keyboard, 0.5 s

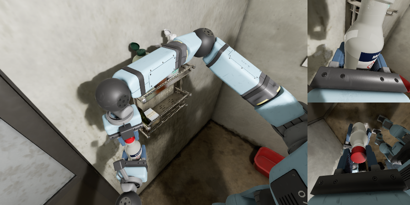R -108 372 240, 0 100 1, 92 0 40, 33. L -107 487 252, 2 0 100, 100 0 -2, 54. Camera 1867, -5 69 72, 100 8 0

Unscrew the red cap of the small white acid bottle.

R> q59 x10 L> x10
